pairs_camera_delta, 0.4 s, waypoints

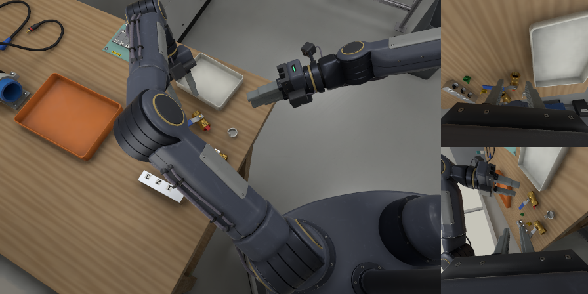R 78 -110 717, -90 27 35, 43 37 82, 20. L -92 -134 825, 31 67 68, 80 -57 20, 44. Camera 779, -4 -38 -92

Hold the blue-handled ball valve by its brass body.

R: position x=+0 y=+0 z=+0 | L: position x=+14 y=+24 z=+22
